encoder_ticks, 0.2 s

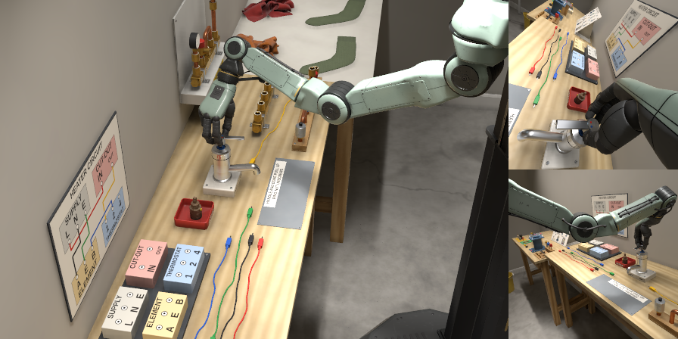R joints 43 52 56 38 -103 -77, 651 -363 184, 0 0 -100, 71 71 0, 20, tips 19 36 148, 31 75 150, 9 77 149, -13 52 67. Torso joints 696. Base. Camera 866 1448 1471, -14 -78 -61, -98 18 -1
2537,2644,2682,2481,875,1169,20,19,36,148,31,75,150,9,77,149,-13,52,67,696,0,0,2048

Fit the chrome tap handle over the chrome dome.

2536,2641,2678,2480,881,1165,5,21,57,141,29,64,146,8,67,145,-13,52,67,695,0,0,2048
